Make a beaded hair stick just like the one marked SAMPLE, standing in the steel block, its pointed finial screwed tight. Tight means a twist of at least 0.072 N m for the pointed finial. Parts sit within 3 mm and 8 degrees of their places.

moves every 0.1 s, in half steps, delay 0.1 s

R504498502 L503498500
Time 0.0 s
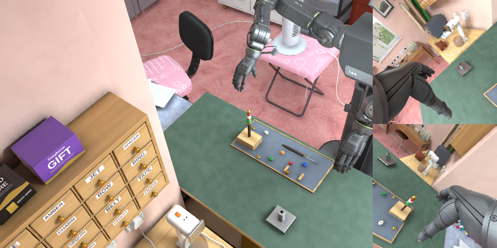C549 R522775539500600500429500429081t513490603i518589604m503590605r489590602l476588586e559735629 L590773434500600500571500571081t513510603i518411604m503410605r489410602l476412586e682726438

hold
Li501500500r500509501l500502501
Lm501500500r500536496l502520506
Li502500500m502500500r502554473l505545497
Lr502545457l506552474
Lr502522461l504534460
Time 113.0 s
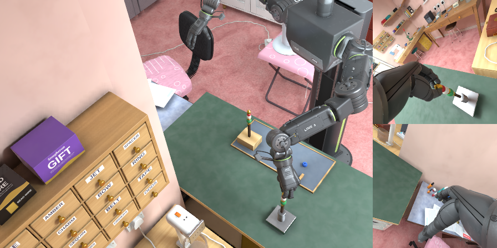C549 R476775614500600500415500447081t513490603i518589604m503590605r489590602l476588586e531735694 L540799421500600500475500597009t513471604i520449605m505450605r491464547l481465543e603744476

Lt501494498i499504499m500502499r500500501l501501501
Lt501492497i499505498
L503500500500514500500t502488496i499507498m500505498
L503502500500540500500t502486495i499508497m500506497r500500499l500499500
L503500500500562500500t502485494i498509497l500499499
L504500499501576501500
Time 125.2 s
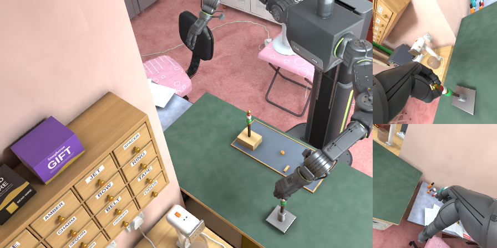C549 R476775614500600500415500447081t513490603i518589604m503590605r489590602l476588586e531735693 L540801421501600500600499505008t512471604i520451604m505450605r492466548l482466544e616756471

L503498503499446499500t502501499i500497500m500499499e551480493
L504498504499400499500i500497500m500498499
L504498507499374501500t500502500i500497500m500497500
L501500507498364504500t500503500i500496500m500497500
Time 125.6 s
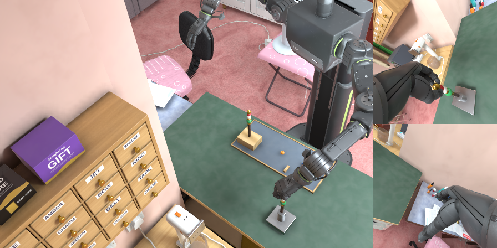C549 R476775614500600500415500447081t513490603i518589604m503590605r489590602l476588586e531735694 L540801420502600500598498520012t515473603i520448605m504448604r492466550l482466545e620754470

L497498506498360504500i500498500e486452508
L496498501498358504500
L497496500497356503500
L499496499496356501500t499501501m500499501r500500502l500501502e392478528
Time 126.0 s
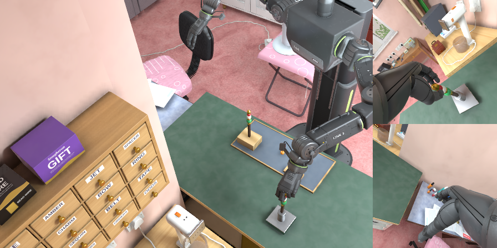C549 R476775614500600500415500447081t513490603i518589604m503590605r489590602l476588586e531735693 L540801422501600502555498583018t515475603i520445605m504446604r492466550l482466545e621747471

L500496500496356498500t498502502i500499501l500501503
L500494500497378497500t497499502i500503501m501503501r500500505l500501505
L501496504497422497500t498497501
L501498504499464499500t499495500i500505500m501505500
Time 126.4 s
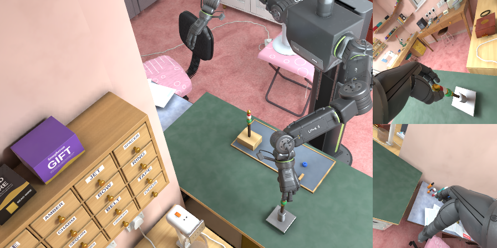C549 R476775614500600500415500447081t513490603i518589604m503590605r489590602l476588586e531735693 L539801421499600501479499598020t514477605i520445605m505445605r492466552l482467548e604745476

Lt501490497i499505498m500504498
L504498502500516500500t502480493i498510497m499509496r500500498l501500498e509492497
L504498502500554500500t501484495i498507498m499507497
L504498502500588500500t501483494i499508498m499510496
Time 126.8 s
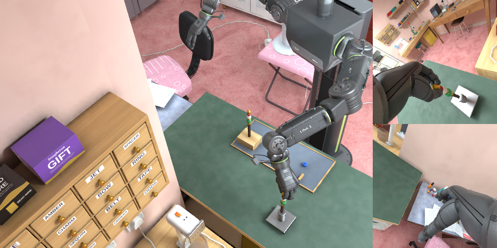C549 R476775614500600500415500447081t513490603i518589604m503590605r489590602l476588586e532735694 L539801421500600500466500594008t513471604i520451604m505449605r492466555l482467550e599746478

L506498503500608500500m500511495r500500498l501500498
L506498503500614500500t500487495i499506498m500509497r500500498e594506474
L506498503501616501500t498490497i499503499m500507498r500500498l500500498
L503498503501618501500t497494498i499501499m500505498r500500498l500500498
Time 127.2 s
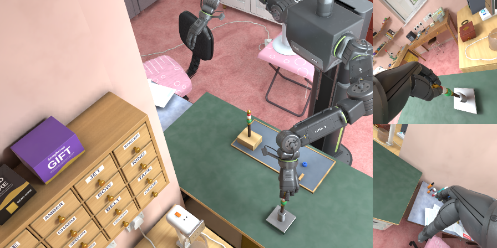C549 R476775614500600500415500447081t513490603i518589604m503590605r489590602l476588586e531735694 L539801421501600500519500598006t514469604i520453604m505449605r492466552l483467547e614744473

L503498500501618501500t497496499i500500499m501504499r499500498e550530489
L503498500500618503500t497498499i500499500m501503499l500499498
L504498499500616503500t498498499r499499499l500499499
L503498497500616503500t498499499i500499501m500503499r500498500l500499500
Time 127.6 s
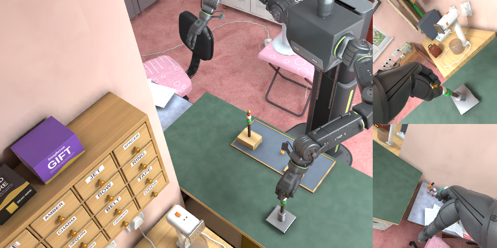C549 R476775614500600500415500447081t513490603i518589604m503590605r489590602l476588586e531735693 L539801422502600501576498565008t513471604i520452604m505448606r492467550l482467545e623748470

L503498497500616503500i500499501m500502499r500499501l500500502
L503498500501602504500t499499500m500501499r500500501l500500501
L503498503501568504500t500499500i500501499m500500501r500501500l500500499
L501498504t501500500i500500499m500499500l500500499
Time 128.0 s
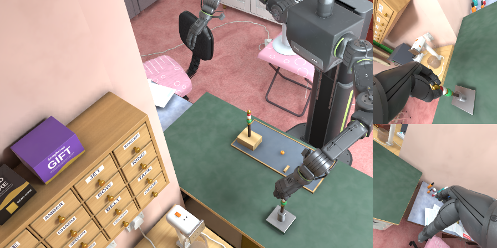C549 R476775614500600500415500447081t513490603i518589604m503590605r489590602l476588586e531735693 L540801421502600500600498506010t513472604i520450605m506449605r492466550l482466546e616755471

L501498504500512503500t500501500i500499499m500498500
Lt500502500i500497500m500498500
L503500503500502500500t499503500i500497500m500497500
Lt500505500i500495501m500496500r500500502l500500501
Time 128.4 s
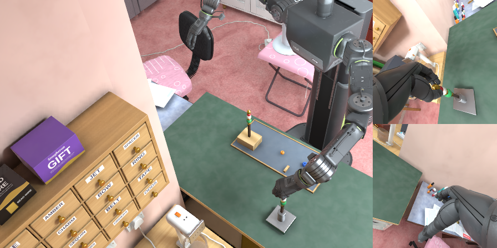C549 R476775614500600500415500447081t513490603i518589604m503590605r489590602l476588586e531735694 L540800421500600500600500491013t513473605i520450604m506447606r492466550l482466545e612757472

Li500495501r500500503l501501503
Lt500503500r500500503
L504498502500494500500t500501500r500500503l501501503
L503496500499460499500m500500499e544482491
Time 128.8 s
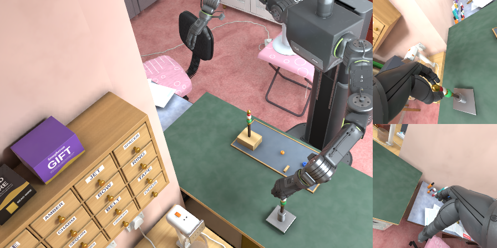C549 R476775614500600500415500447081t513490603i518589604m503590605r489590602l476588586e531735693 L539801421500600500600500491022t513478605i520444605m506443606r492466552l482467547e611757472

L503496500499418499500r500500502
L501498501499384501500l500500501
L503498506498368504500r500500501l500500501
L498498507498362504500l500500501e508448506
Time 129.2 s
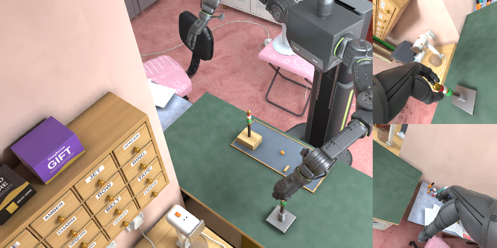C549 R476775614500600500415500447081t513490603i518589604m503590605r489590602l476588586e531735694 L540801420503600500596497527022t513478605i520444605m506443605r492466555l482467549e620753470

L497496506498360504500
L496496501497358503500
L499496499496356501500
L500496497497356500500
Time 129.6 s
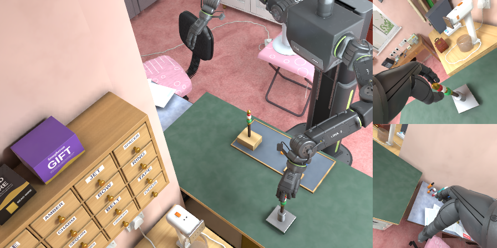C549 R476775614500600500415500447081t513490603i518589604m503590605r489590602l476588586e531735693 L539801421501600502549498587022t513478605i520444605m506443605r492466555l482467550e619745471

L500496500497358500500t500498500i500502500m500501501e366506541
L501496501497394497500t500495500i500506500m500504501
L500498503497440497500t500495500m500505500
Lt500495500m500506500
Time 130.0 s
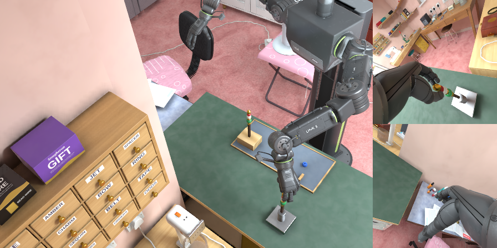C549 R476775614500600500415500447081t513490603i518589604m503590605r489590602l476588586e531735693 L539801420499600501473499596019t513477605i520445606m506444606r492466555l482467550e602745477

L504500502500498500500t500492498i499504499m500505498
L506498503500530500500t502482493i499509496m499509496r500500498l500500498
L506498503500568500500t501484494i499508497m499508496
L504498504500598500500t501488496i499506498m499506497r500500497l501500498
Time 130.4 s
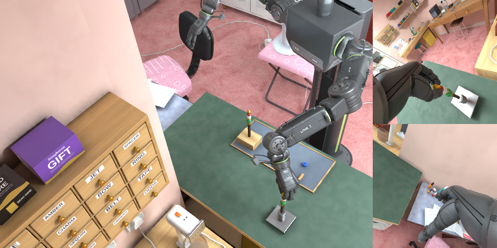C549 R476775614500600500415500447081t513490603i518589604m503590605r489590602l476588586e532735694 L539801421500600500468500595009t513471604i519451605m505449605r492466555l482467550e599745478

L505498506500612500500t500488496i499506498m500507497l501499498
L505498506501616501500t500486495i498508498r500500498
L504498504501616501500m500508497r500500498l500500498
L504498502501618501500m500507497r500500498l500500498
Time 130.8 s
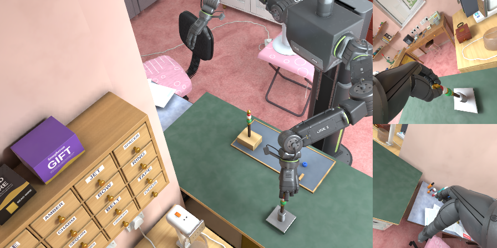C549 R476775614500600500415500447081t513490603i518589604m503590605r489590602l476588586e532735694 L539801421501600500525500597007t514470604i520451605m505449604r492466552l483467547e615745472

L504498499500618503500t500488496i499506498m500506498r500500498
L504496499500618503500t500491497i499505498m500504499r500500498l500500498
L504496499500616503500t500493498i500504498m500503499r500499498l500499498
L503496497500616503500t499494498i500503499
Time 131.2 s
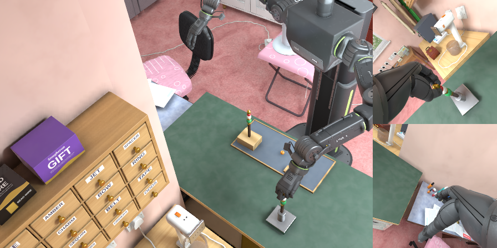C549 R476775614500600500415500447081t513490603i518589604m503590605r489590602l476588586e531735693 L539801421502600501580498560008t513471604i520451605m505449605r492466550l482467545e624750470

L503498497500614503500t499496499i500502499m500502499
L501498501501588504500t500498500i499501500m500501500
L501498504501552504500t500500499i499500500m500499500r500501501l500501501
L501498504499490501500t500501500i500499500
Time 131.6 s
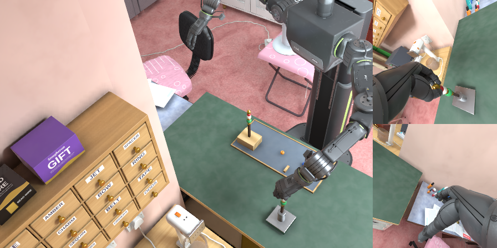C549 R476775614500600500415500447081t513490603i518589604m503590605r489590602l476588586e531735693 L540800420501600500600499502009t513472604i520451605m505449605r492466548l482466543e615756471

L504498504499434499500i500498500m500498500e565476491
L504498504500392500500t500502500i500497500m500497500
L504500507500372503500t500504500i500495500m500495500
L500500506498364504500i500495500r500500502l500500501
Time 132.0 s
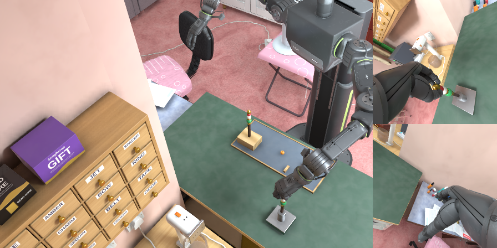C549 R476775614500600500415500447081t513490603i518589604m503590605r489590602l476588586e532735694 L540800420502600500597498524013t513473604i520449605m505446605r492467549l482467544e620754470

L497498506498360504500i500495500r500499504l500499503e479450509
L496498501497358503500t500502500i500498500l500500503
L497496500496356501500m500501500l500500503
L499494499496356501500r500500503l500501503
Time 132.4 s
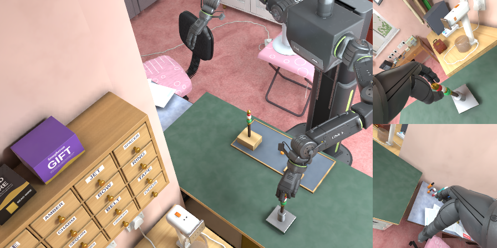C549 R476775614500600500415500447081t513490603i518589604m503590605r489590602l476588586e531735693 L539801421501600502552498585022t513477604i520443605m505442605r492466552l482466547e620746471

L501494499497356500500t499500500e367498540
L501496501497386500500t500495500i500505500m500505500
L501498504497430497500
L500498506499472499500i500505500m500505500
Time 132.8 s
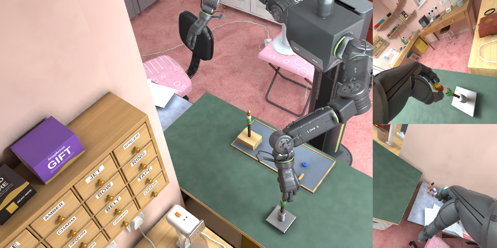C549 R476775614500600500415500447081t513490603i518589604m503590605r489590602l476588586e532735693 L539801421499600501476499597020t513477604i520444605m505444605r492466555l482467549e603745476

Lt500499500i500501500m500501500
L506498503501524499500t501489497i499505499m500506498r500500499l501500499
L504500502501560499500t502478491i498511496m500511495r500500497l501500498e554486482
L504500502500592500500t503472487i498515494m499514493
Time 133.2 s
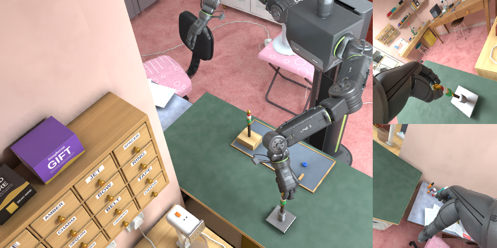C549 R476775614500600500415500447081t513490603i518589604m503590605r489590602l476588586e532735694 L539800421500600500467500594011t513473604i520449605m505448605r492466555l482467549e600745478

L504498502500610500500t502477490i498513495m499512494l501500498
L506498503501616501500t501480492i498512496r499500498l500500498
L506498503501618501500t500483493i498510496m501509496r499500498e583516480
L504498502500618503500t499486494i499508497m501507497r500500498l500500498
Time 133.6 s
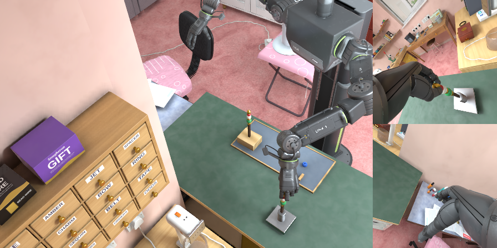C549 R476775614500600500415500447081t513490603i518589604m503590605r489590602l476588586e532735694 L539801421501600500522500598006t515469603i520450605m504451604r492466552l483467547e614744473

L503498500500616503500t498490496i499506498m501505498r500500498
L503498500500616503500t497493498i499504499m500503499r500500498l501499498
L504496499500616503500t497495498i499503499m500502499r500500498
L503496497500618503500t497495498i499503499r500499498l500499499
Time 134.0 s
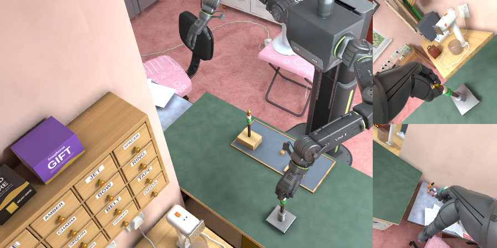C549 R476775614500600500415500447081t513490603i518589604m503590605r489590602l476588586e531735693 L539801421501600501578499563007t515470604i520450605m505450605r492466550l482467545e623749470

L503498497500618503500t498496498i499502499m500502499r500499499
L501498501501596504500t499498500i500501500m500501500
L501498504501560504500t501500500i501500500r500501501
L503498506500528503500t501500500i500499500m500499500
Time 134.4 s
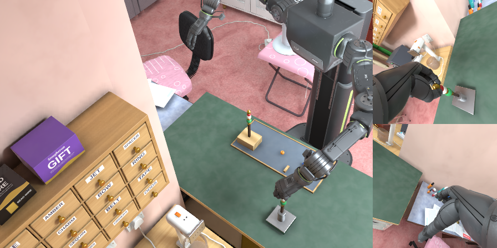C549 R476775614500600500415500447081t513490603i518589604m503590605r489590602l476588586e532735693 L540801420501600500600499503009t513471604i520450605m505450605r492465548l482466544e615756471

Lt500501500i500498500m500498500
L503498503t500502500i499497500m500497500
Lt500504500i500496500m500496500
Lt499505500i500495500m500495500r500500503l500500502
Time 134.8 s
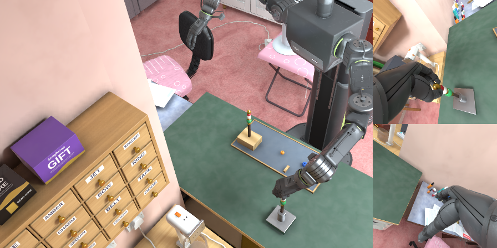C549 R476775614500600500415500447081t513490603i518589604m503590605r489590602l476588586e532735694 L540800421500600500600500491012t514473604i520448605m505447605r492467549l482466544e612757472

Ll500501503
Lt499503500l500501502
Lt499501500m501500500r500500502l501502503
L504498502500474500500r500500502
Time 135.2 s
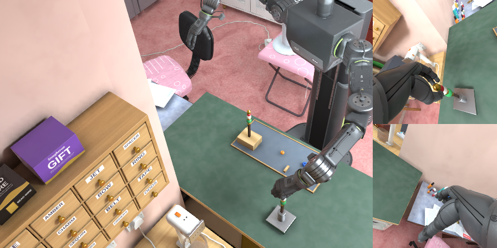C549 R476775614500600500415500447081t513490603i518589604m503590605r489590602l476588586e532735693 L539801421500600500600500491022t513477604i520443605m505443605r492467552l482467546e611757472

L504498502500434500500l500500501e567474486
L503500503500396500500r500500502l500500501
L501500507500374503500
L500500508498366504500l500500501
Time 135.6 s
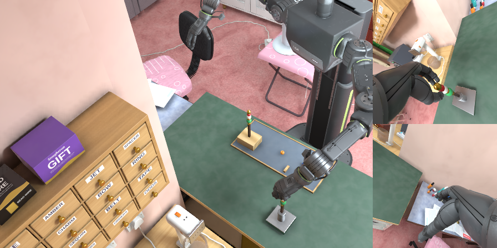C549 R476775614500600500415500447081t513490603i518589604m503590605r489590602l476588586e531735694 L540801420502600500598498521022t513478604i520443605m506443605r492467554l482468548e620754470

L497498506498362504500
L497496503497358503500l500499501
L497496500497356503500
L499494499497356500500
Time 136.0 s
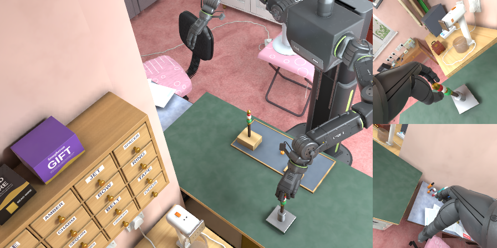C549 R476775614500600500415500447081t513490603i518589604m503590605r489590602l476588586e531735693 L539801422501600502555498583022t513478604i520443605m506443605r492467555l482468549e621746471

L500496497497356500500e369496539
L501496501497376497500t500496500i500505500m500505500
L498496504497420497500
L500496506i500505500m500505500
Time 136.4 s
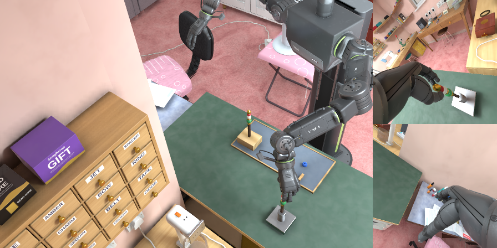C549 R476775614500600500415500447081t513490603i518589604m503590605r489590602l476588586e531735693 L539801421499600501479499598021t513477604i520444605m506444605r492467555l482467550e603745476

L503498503499490499500t500497500i500504500
L506500503500518500500t500497499i499502499m499502499
L504500502500554500500t502483494i498509497m499509496r500499499l500500499
L504500502500588500500t504471486i497514494m499515492r500500498l500500498
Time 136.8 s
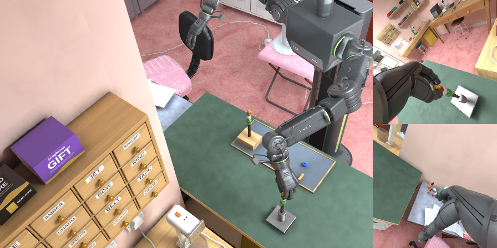C549 R476775614500600500415500447081t513490603i518589604m503590605r489590602l476588586e532735694 L539801421500600500466500594012t513474604i520449605m506448605r492467555l482467550e599745478

L506498503500608500500t504469484i498515493m499516491r500500497l501500498e598492470
L507498502500614500500t502472486i498513494m499516492l501500498
L506496503501616501500t500475488i498512495m498515493r500500498l501500498
L506496503501616501500t499478490i498509497m498512495r500500498l500500498
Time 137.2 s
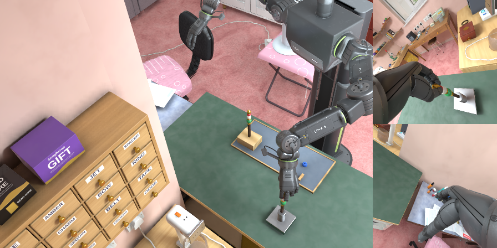C549 R476775614500600500415500447081t513490603i518589604m503590605r489590602l476588586e532735694 L539801421501600500519500598005t516469603i520453604m506450604r492467552l483467548e613744473

L504496502501618501500t498482492i499507498m499510496r500500498l500500498
L504498499500618503500t497487495i499505498m501508497r500500498l500500498
L504496499500618503500t496492497i499503499m501506498r500500498
L503496497500616503500t495495498i500501499m501505498l500499498
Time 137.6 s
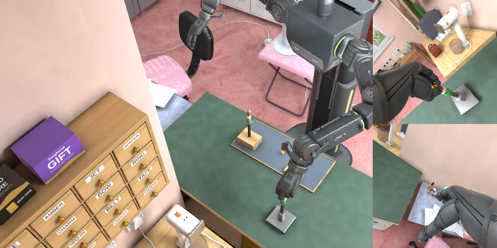C549 R476775614500600500415500447081t513490603i518589604m503590605r489590602l476588586e531735693 L539801422502600501576498565005t515469603i520453604m504450605r492467550l482467545e623749470

L503498497500616503500t495497499i501500500m501503499r499499498
L501498499501602504500t498498499i500501500m500502499r500500499
L501498504501568504500t501499500i499500500m499501500r500500501l500501501
L501498504500516503500t502500500i499499500m499499500l500501501e482498504
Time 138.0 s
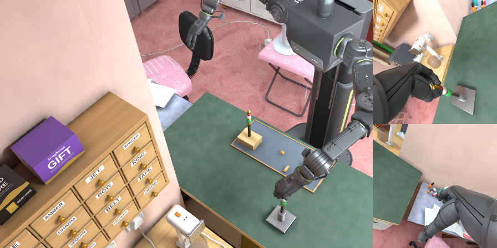C549 R476775614500600500415500447081t513490603i518589604m503590605r489590602l476588586e532735693 L540801421502600500600498506008t513471604i520452604m505449605r492466548l482466544e616756471

L504498504500454500500t502501500i500497500m500498500
L506498503500406500500t501502500i500497500m500497500
L504500504500378503500t500503500i500496500m500497500
L501500507498366504500t499504500i500494500m500496499r500500502l500500501
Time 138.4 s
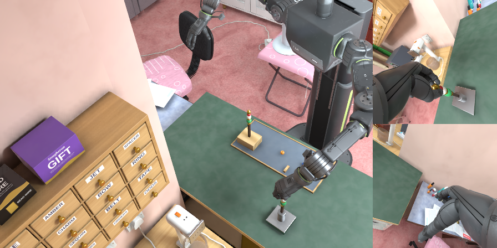C549 R476775614500600500415500447081t513490603i518589604m503590605r489590602l476588586e532735694 L540801421502600500598498517012t515472604i519450604m504446606r492467549l482467545e619754470

L497500506498362504500t499504500i500494501m501497499
L496496504497360503500i500495501r500499504l500500503
L497496500497358503500t499502500i500498500m501500500l500500503
L499494499497356500500i501500500r499499503
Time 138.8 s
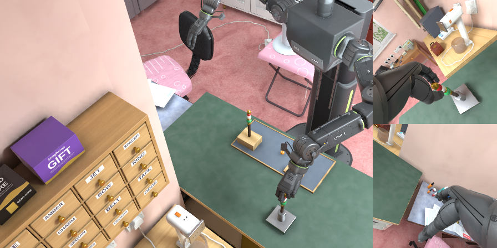C549 R476775614500600500415500447081t513490603i518589604m503590605r489590602l476588586e531735693 L540801422501600502559498581021t514477604i519443605m505442605r492467552l482467546e622746471

L500496497497356500500r499500502e372492536
L501496501497370497500t499497500i500503500m500503500l500500502
L500496503497412497500i500504500m500504500
Li500504500m500504500r500500501
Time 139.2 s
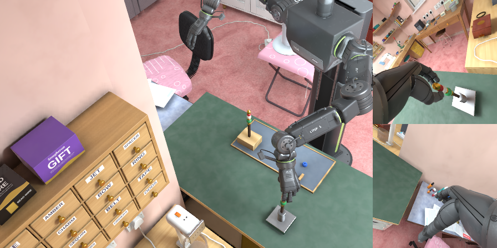C549 R476775614500600500415500447081t513490603i518589604m503590605r489590602l476588586e531735693 L539801421499600501482499598021t513477604i520443605m505443605r491466555l482467549e604744476

L503498506499486499500t500497500i500504500m500504500
L506498503500510500500i500504500m500504500
L504500502500546500500t500497500
L504500502500580500500t500494499i499503499m500503499r500500499
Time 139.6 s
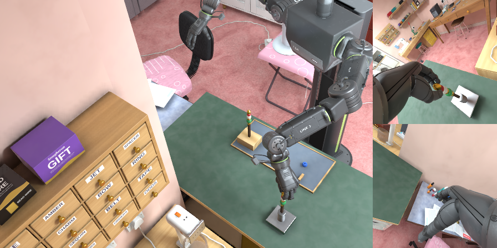C549 R476775614500600500415500447081t513490603i518589604m503590605r489590602l476588586e532735694 L539801421500600500465500594013t513474604i520448605m505448605r491466556l482467550e599745478

L503500503500604500500t502481493i498509497m500508496r500500498l501500498e594490472
L503498503501614501500t503472486i497514494m499513493
L504498502501618501500t503476489i498513495m499512494r500500497
L504498502501618501500t502479491l501500498
